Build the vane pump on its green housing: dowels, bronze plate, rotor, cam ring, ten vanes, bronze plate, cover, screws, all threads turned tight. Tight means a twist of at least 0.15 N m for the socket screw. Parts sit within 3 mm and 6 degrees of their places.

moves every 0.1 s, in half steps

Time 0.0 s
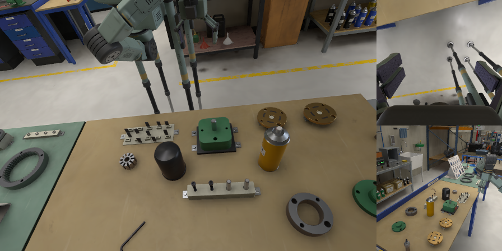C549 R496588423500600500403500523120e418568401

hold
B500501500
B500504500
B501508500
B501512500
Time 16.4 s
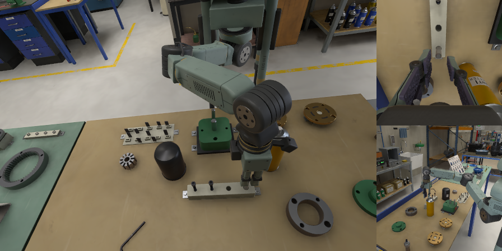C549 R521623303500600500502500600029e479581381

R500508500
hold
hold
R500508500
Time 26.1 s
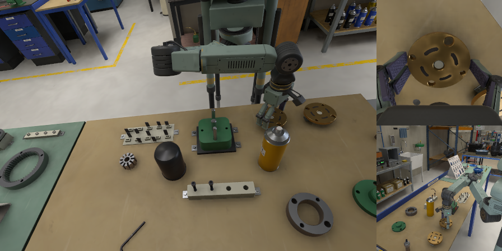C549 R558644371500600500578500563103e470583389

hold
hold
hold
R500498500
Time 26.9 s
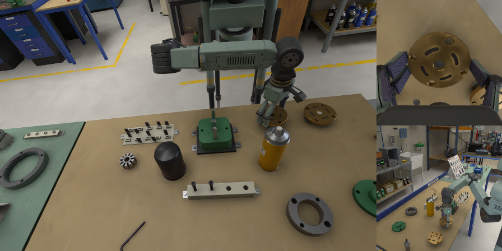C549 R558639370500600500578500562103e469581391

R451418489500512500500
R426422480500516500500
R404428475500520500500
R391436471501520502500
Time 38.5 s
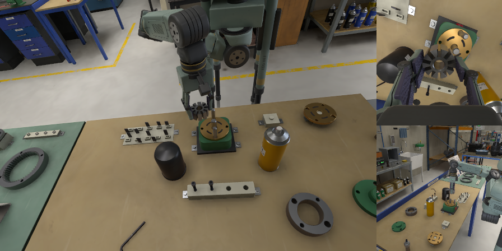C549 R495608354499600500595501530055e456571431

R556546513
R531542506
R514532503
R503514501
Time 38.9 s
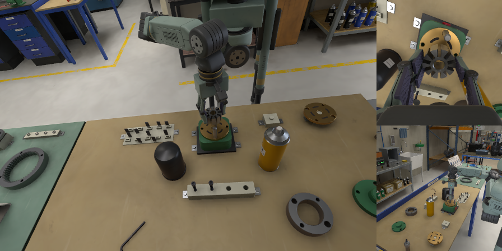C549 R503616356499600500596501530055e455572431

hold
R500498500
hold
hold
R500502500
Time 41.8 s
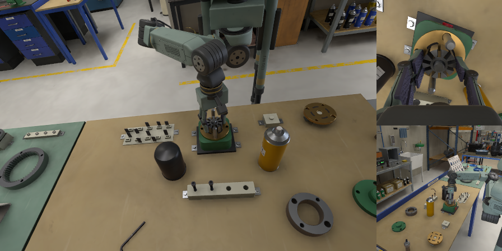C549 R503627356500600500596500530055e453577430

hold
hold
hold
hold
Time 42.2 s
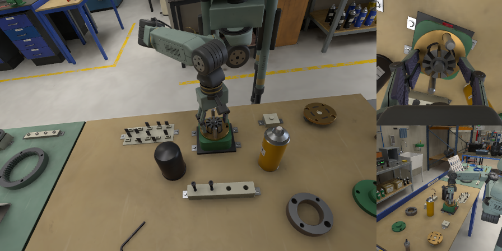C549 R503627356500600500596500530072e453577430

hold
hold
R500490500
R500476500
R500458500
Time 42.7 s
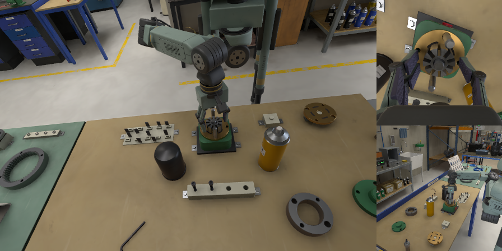C549 R503625356500600500596500530072e453576430

R500442500
R508432492
R518426477500500500540e516488456
R537428455500500500540e523492424
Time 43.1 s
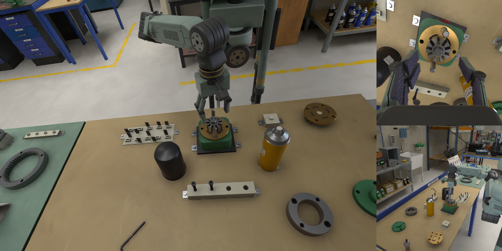C549 R505612354500600500596500530072e456572427

R554428433500500500540
R568430416500500500540
R574440411500500500536e567480388
R578452405e575494382
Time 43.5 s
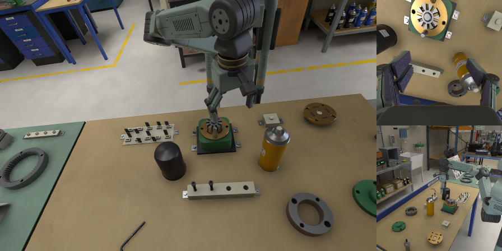C549 R517598339500600500596500530100e467567407

R580464399e586492388
R582476398
R584486398
R583506396498500501500
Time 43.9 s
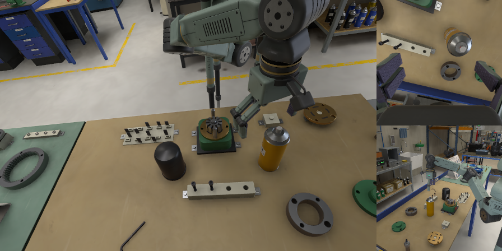C549 R534591318501600501596499530120e486565385

R581524397
R577546403
R570568410
R559590421
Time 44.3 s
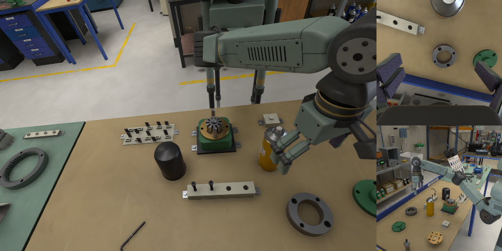C549 R550599298500600501595499530120e507571370

R548608435
R536618452
R526624465
R515616478
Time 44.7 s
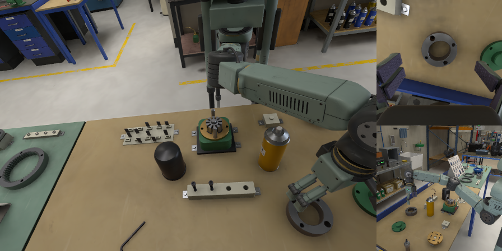C549 R558622287500600501596500530120e514582362

R509598490
R502572495
R502546499
R500526500
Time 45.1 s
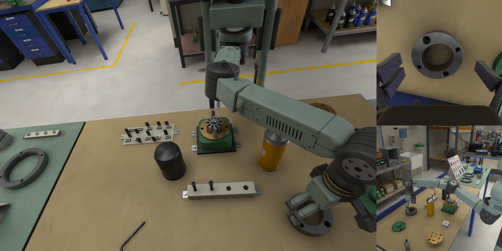C549 R560638286500600500595500530120e511589361

hold
hold
hold
R498508496
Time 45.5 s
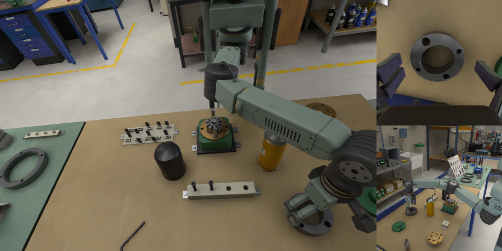C549 R560640286500600500596500530120e510590361

R498518495
R498530495
R498534496
R498528496
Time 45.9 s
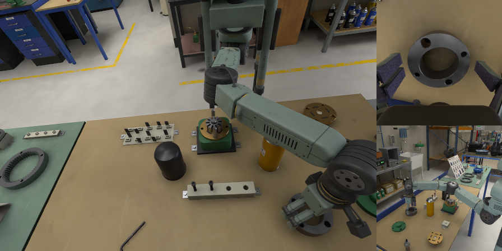C549 R559646285500600500595500530120e510592360

R499520498500500500470
R500510500
hold
R500500500
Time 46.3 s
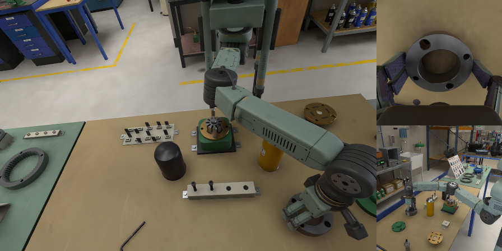C549 R559648285500600500596500530104e509593360

hold
hold
hold
hold
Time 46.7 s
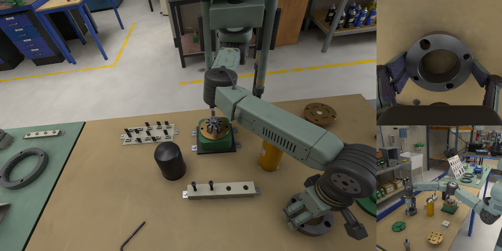C549 R559648285500600500596500530103e509593360

R500498500
R500484500
R500466500
R499434503500504500500
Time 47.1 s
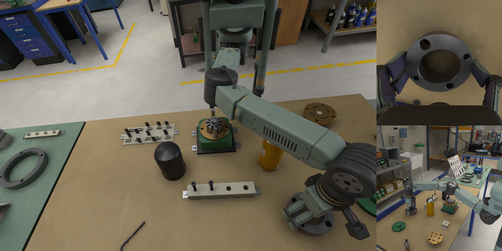C549 R559645285500600501596500530103e510593360

R498408505497508499500
R492378512498514501500
R484368518500518500500
R478362529500522500500
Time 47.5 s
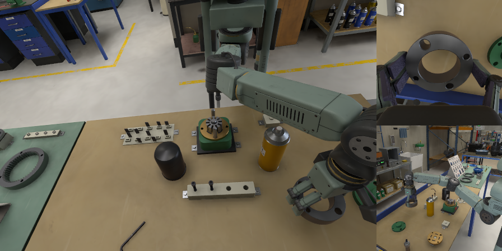C549 R557622287500600500598500519103e512583363

R469366540500524500500
R460374553500522500500
R451384563500522500500
R442396576500522500500
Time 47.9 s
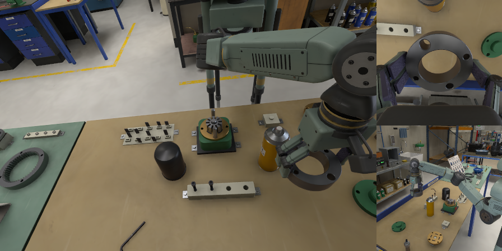C549 R548598298500600500600500503103e507570370

R433408586500522500500
R427428593500522500500
R422444600503524501500e412480574
R419464603502522499500e407494576
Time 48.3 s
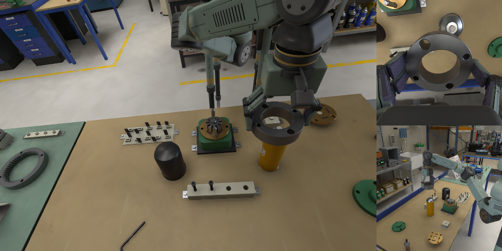C549 R533585318500600499599500486103e491562385

R417482604502522499500
R415502605502522499500
R419520603503522501500
R420542601503522501500
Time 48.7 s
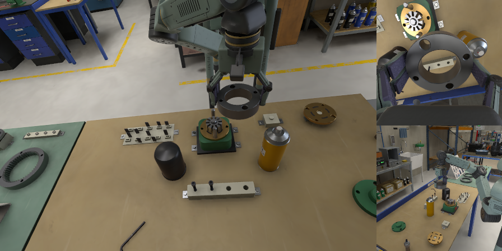C549 R517587339499600499596500471103e472562405

R427560593502522499500
R439578575502522499500
R451592563502522499500
R468586540502516499500
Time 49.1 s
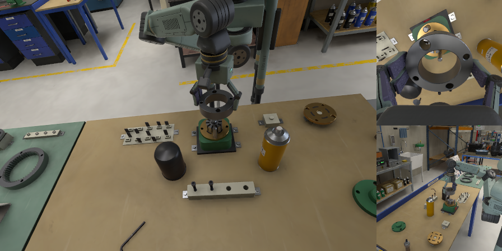C549 R505605354500600499590500457103e458570424

R481576526502510499500
R492552512502506499500
R497532503
R500510500
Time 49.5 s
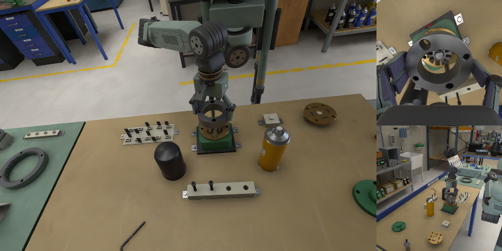C549 R503616356500600500588500453103e454576428

hold
hold
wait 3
R499492503
hold
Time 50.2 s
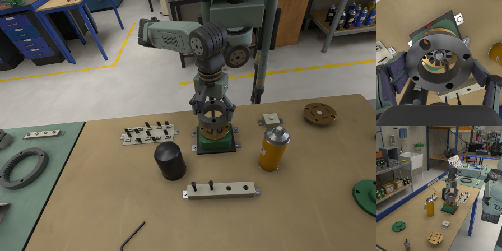C549 R503616356500600500588500453103e454576428

hold
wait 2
R500498500
R500502500
R501504502
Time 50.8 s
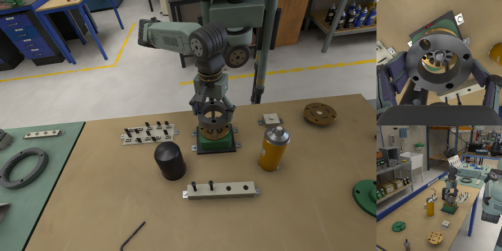C549 R503617356500600500588500453103e453577429

R501504502
R500504500
R498506501
R499506503
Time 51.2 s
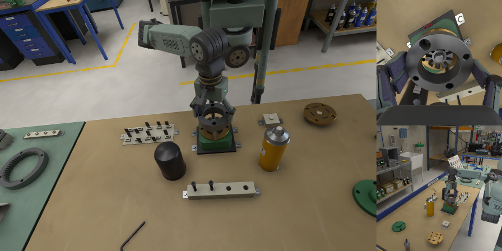C549 R503620356500600500588500453103e453578429

R501504502
R501504502
R498506501
R498506501
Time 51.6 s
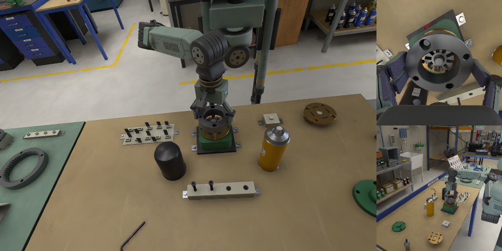C549 R503622356500600500588500453103e452579429

R499504503e495512498
R501504502e495512498
R501504502e496506502
R500506500e498504501
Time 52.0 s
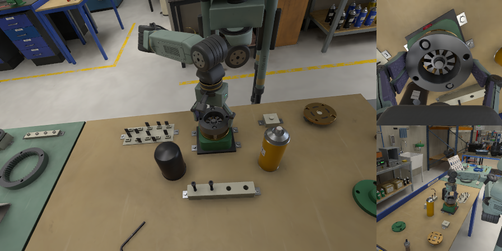C549 R503625356500600500588500453103e452581428

R498504501e498504501
R500504500e497502503
R501504502
R501504502
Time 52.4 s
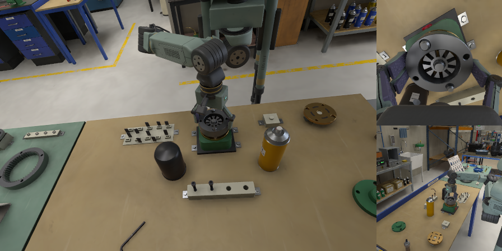C549 R503627356500600500588500453103e451582428

R500504500
R500504500
R501504502
R501504502
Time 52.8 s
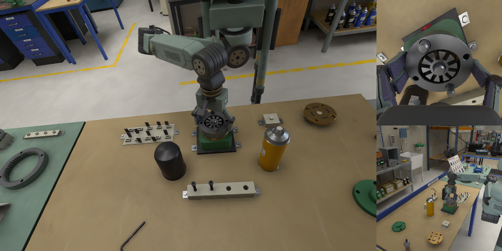C549 R503630356500600500588500453103e451583428

hold
hold
R500496500
R500500500500500500517
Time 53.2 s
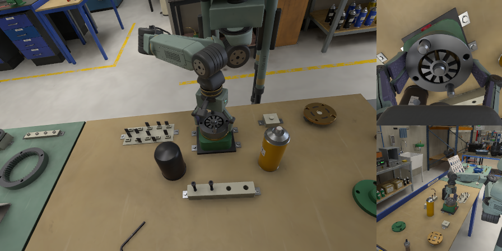C549 R503630356500600500588500453103e451583428

hold
hold
hold
hold
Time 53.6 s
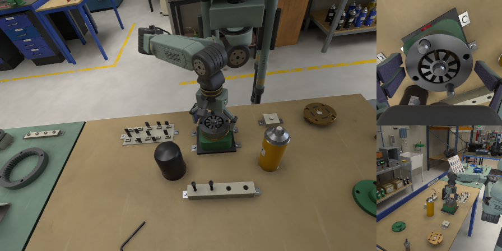C549 R503630356500600500588500453120e451583428

hold
R500496500
R500486500
R500470500
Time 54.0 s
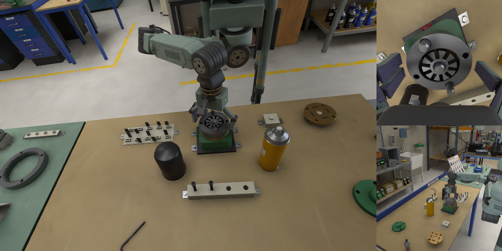C549 R503628356500600500588500453120e451582428

R500454500
R498444501
R486446504500504500500
R470454507500510500500
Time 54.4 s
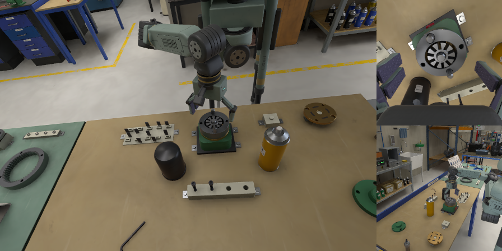C549 R501617357500600500588500452120e453578429

R448462510500520500500
R429470512500530500500
R404476516500540500500
R388482519500546500500
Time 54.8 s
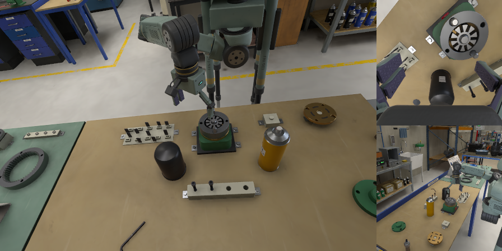C549 R485611359500600500574499433120e452576438

R380488520500548500500
R372492521501550502500
R372500521501550502500
R372504521501552502500
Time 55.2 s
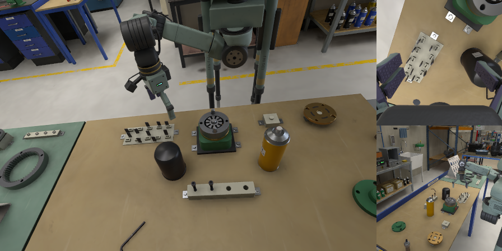C549 R459610364501600500546500411120e452576449

R372510521501552502500e498510525
R375514520501550502500
R390522518499544503500
R403526514499540503500
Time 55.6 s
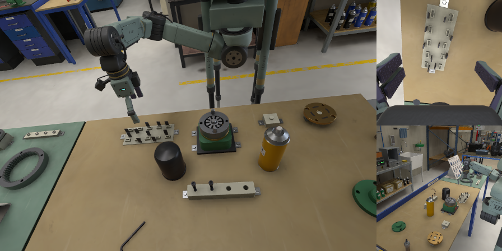C549 R435614368501600500513500401120e452578453

R424530511501530502500
R444532507501522502500
R467530504499514503500
R483524501
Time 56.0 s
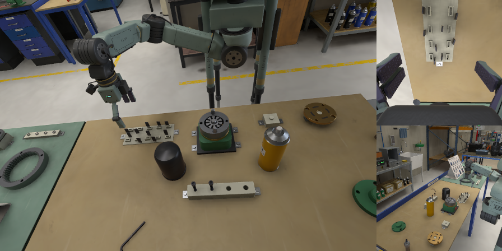C549 R424620370500600500499500400120e450581453

R494514501
R498506501500500500500
R500502500
hold
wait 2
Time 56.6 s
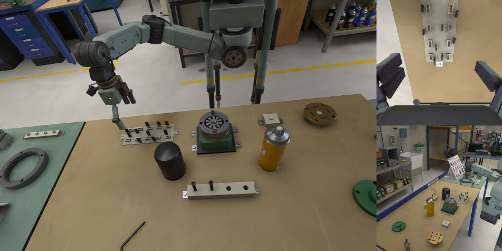C549 R424621370500600500498500400120e450582454

R514502498500500500460
R531508497500502500460
R555514496500502500460
R571520493500504500460
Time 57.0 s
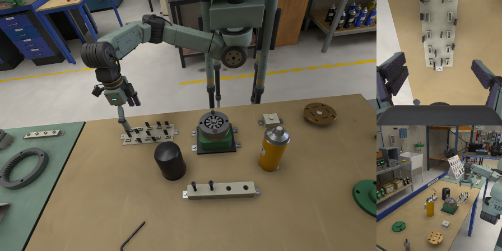C549 R430623369500600500497500400107e450582455

R592530490500504500460
R601538491500504500460
R590544491499504498460
R569544494501504497460
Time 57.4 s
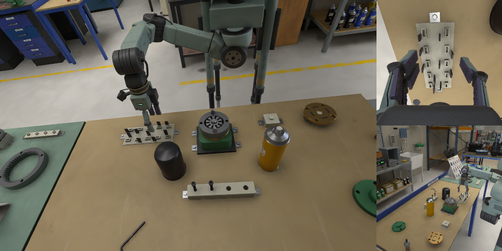C549 R449630367499600500494500400071e451582457

R541538495501502497460e492518497
R521530497499502498460
R506516499499500498465
R501506502500500500500
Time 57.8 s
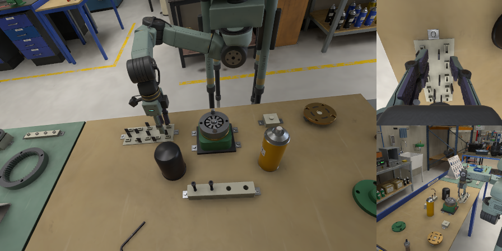C549 R455636367500600500493500400034e449585457

hold
R500500500
hold
hold
R499500498
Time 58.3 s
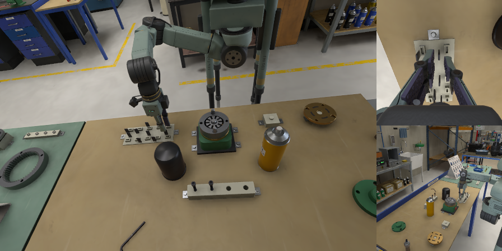C549 R455636367500600500493500400018e449585457

hold
hold
hold
R500512500
R500522500500498500500
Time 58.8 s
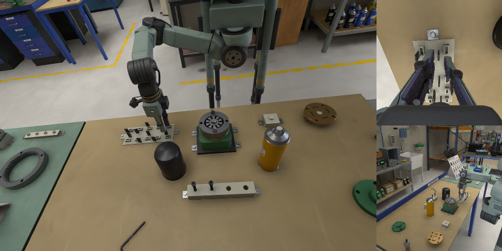C549 R455638367500600500493500400018e449585456

R500526500
R501522502500500500482
R501512502
R500504500500500500500
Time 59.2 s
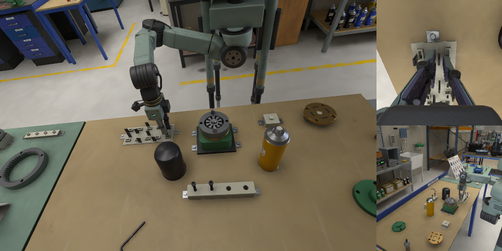C549 R455641367500600500494500400009e449587457

hold
hold
hold
hold
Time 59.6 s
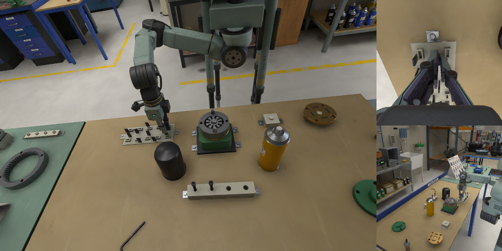C549 R455641367500600500494500400003e449587457

hold
R500498500
R500486500
R502470499500496500500
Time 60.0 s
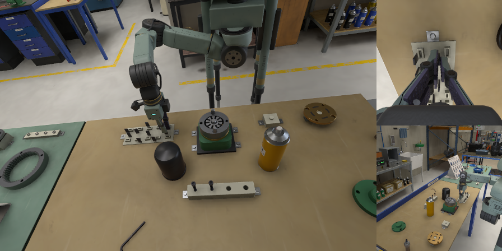C549 R455640367500600500494500400003e449586457

R506458499500484500500
R513454499500470500500
R523452498500456500500
R534450498502444499500
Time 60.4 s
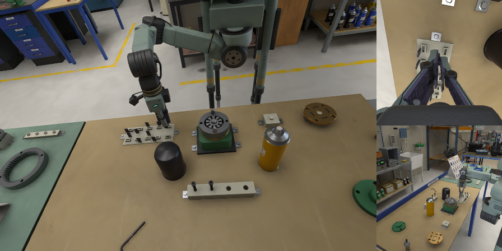C549 R458630366500600500518500402003e450584456

R544452496502436499500
R550456494500434500500
R554458494500432500500
R556462493500434500500
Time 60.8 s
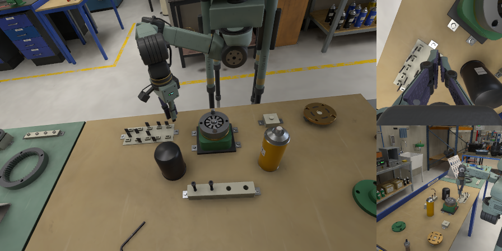C549 R469621365499600500561500421003e450582451

R558466492502434499500
R560470493502432499500e496508460
R563472494500432500500e503492468
R563476494499434498500e508478474
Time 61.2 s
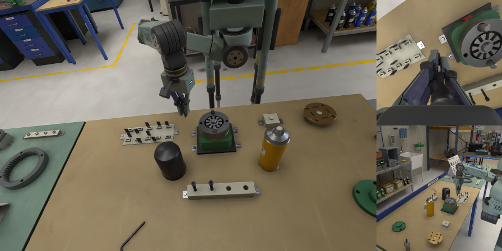C549 R481614364499600500591501458003e450582444

R565478493500434500500e508482468
R567484493502434499500e503498457
R562494492502438499500
R559498494501442497500
